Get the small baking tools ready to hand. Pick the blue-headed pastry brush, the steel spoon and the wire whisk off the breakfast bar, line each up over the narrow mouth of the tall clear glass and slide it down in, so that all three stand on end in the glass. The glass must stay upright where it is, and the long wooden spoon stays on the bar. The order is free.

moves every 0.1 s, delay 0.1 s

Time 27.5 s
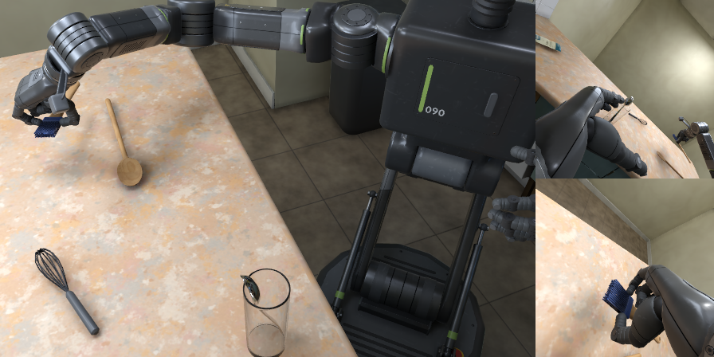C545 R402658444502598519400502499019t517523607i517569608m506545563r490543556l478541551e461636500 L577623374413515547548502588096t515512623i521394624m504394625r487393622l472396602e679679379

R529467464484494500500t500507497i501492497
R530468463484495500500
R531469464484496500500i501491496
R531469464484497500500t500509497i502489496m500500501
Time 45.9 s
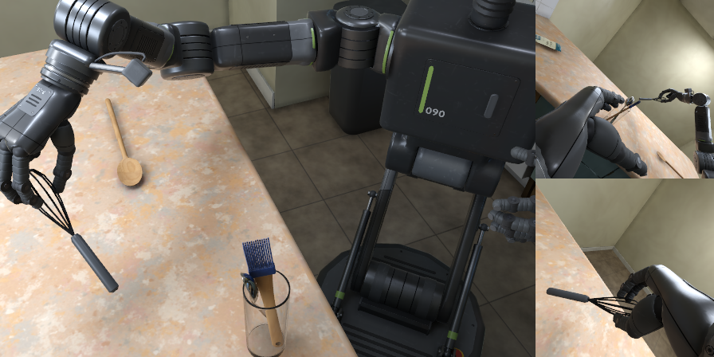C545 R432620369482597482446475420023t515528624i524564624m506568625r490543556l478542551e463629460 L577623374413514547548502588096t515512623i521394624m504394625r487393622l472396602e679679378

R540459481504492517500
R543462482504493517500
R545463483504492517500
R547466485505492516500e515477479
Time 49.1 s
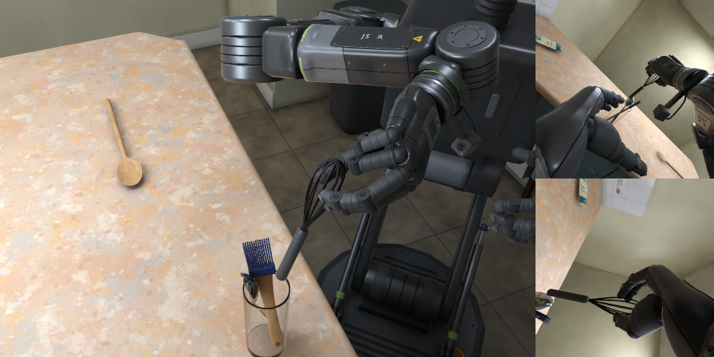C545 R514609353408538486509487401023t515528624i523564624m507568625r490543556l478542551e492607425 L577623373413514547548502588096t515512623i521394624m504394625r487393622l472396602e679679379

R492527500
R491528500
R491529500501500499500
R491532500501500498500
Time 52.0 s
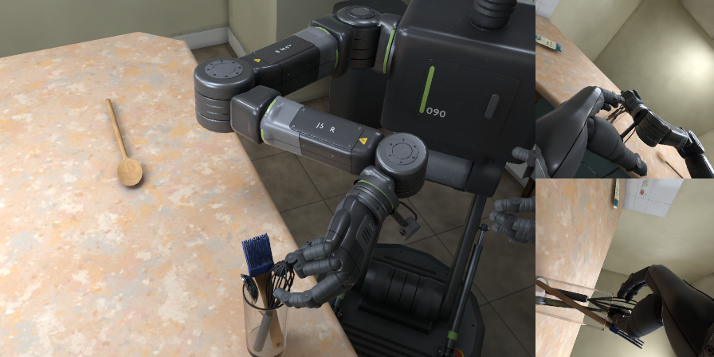C545 R504649352411544487509489401028t515525624i524566625m507570626r490543556l478542551e481629428 L577623373413514547548502588096t515512623i521394624m504394625r487393622l472396602e679679378

Rt500496499i500505500m500504499
Rt500489499i500513500m500510499r500500503l501499504
Rt500484500i500517501m500514500r500498506l500499503
Ri500512501m500510501r500499504l501498506
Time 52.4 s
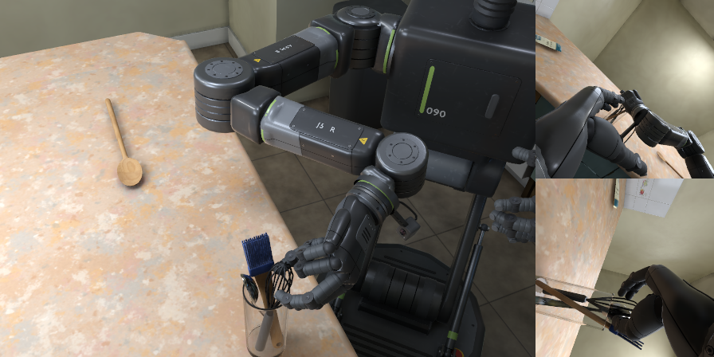C545 R504649352411544487509489401041t515519623i524574625m507577625r490543558l478541553e481629428 L577623373413514547548502588096t515512623i521394624m504394625r487393622l472396602e679679378

Rt500491501r500498505
Rt500495501r500499504l501499504
Rt500500501r500498503
R502497501t500502500r500500502l500500502
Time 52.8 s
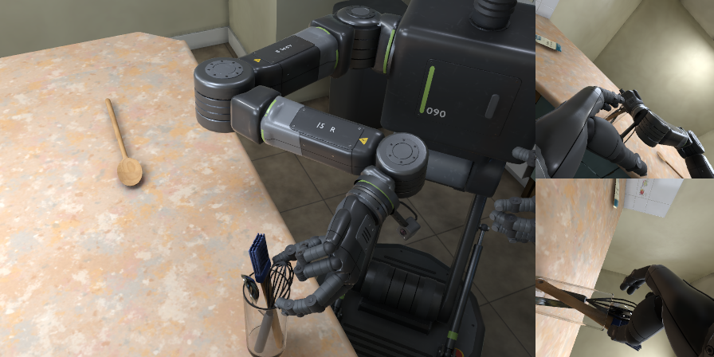C545 R504649352411544487509489401062t515507625i524583626m507584626r490540564l479539559e481629428 L577623373413514547548502588096t515512623i521394624m504394625r487393622l472396602e679679378

R505494502r500500502
R510490502
R514486503
R518481505e512486491
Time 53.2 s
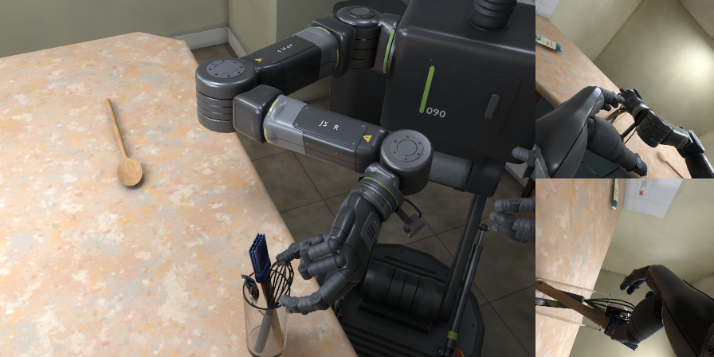C545 R507646352411544487509489401059t515510624i524583626m507584626r490540566l478539560e484627426 L577623373413514547548502588096t515512623i521394624m504394625r487393622l472396602e679679378

R520475508
R519467512
R517461516
R512459518e507469503 Le500500500
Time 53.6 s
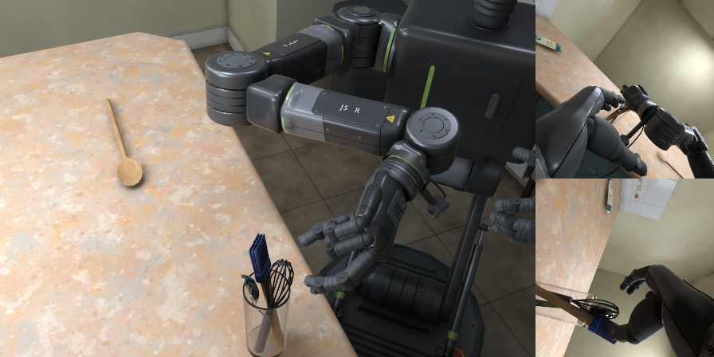C545 R516633356411544487509488401059t515510624i524583626m507584626r490540566l478539560e488620423 L577623373413514547548502588096t515512623i521394624m504394625r487393622l472396602e679679379

R507461519e506459510
R504466517e503460514
R503472515e504467513
R502484509e503481508
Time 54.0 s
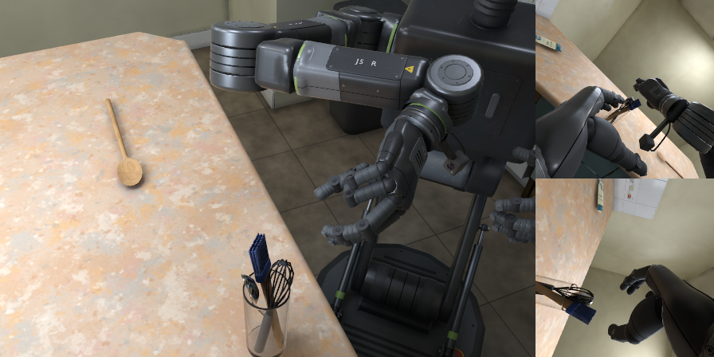C545 R518621362411543487509488401059t515510624i524583626m507584626r490540566l478539560e490605428 L577623373413514547548502588096t515512623i521394624m504394625r487393622l472396602e679679379

hold
hold
R499499501
hold
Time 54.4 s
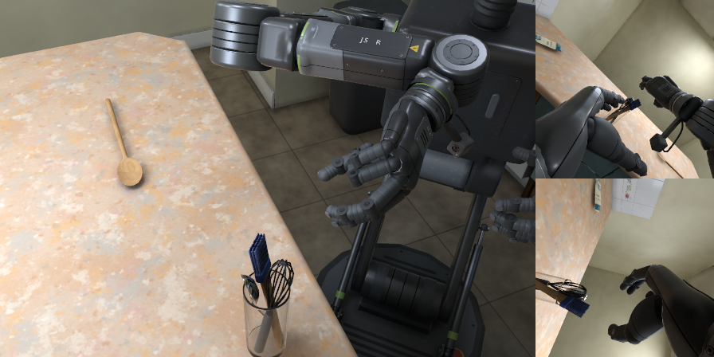C545 R519618363411544487509489401059t515510624i524583626m507584626r490540566l478539560e490603429 L577623373413514547548502588096t515512623i521394624m504394625r487393622l472396602e679679378

hold
hold
R499499502
hold
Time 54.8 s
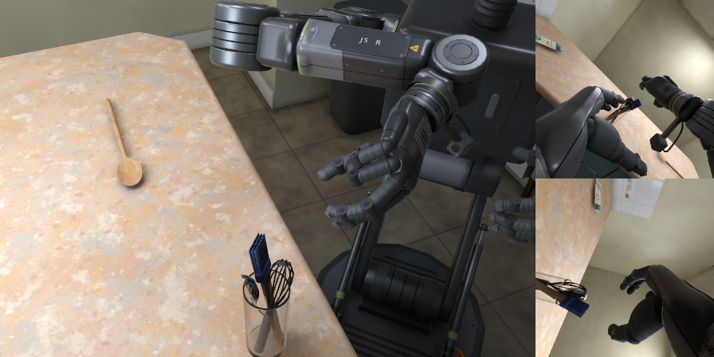C545 R519618363411544487509489401059t515510624i524583626m507584626r490540566l478539560e490603429 L577623373413514547548502588096t515512623i521394624m504394625r487393622l472396602e679679378

hold
hold
hold
hold
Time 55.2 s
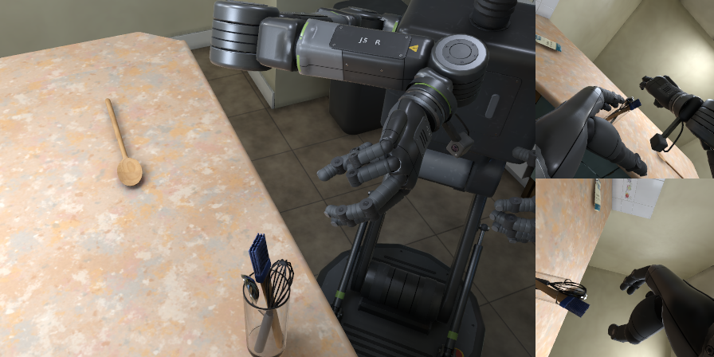C545 R518618363411544487509489401059t515510624i524583626m507584626r490540566l478539560e490603429 L577623373413514547548502588096t515512623i521394624m504394625r487393622l472396602e679679378

done
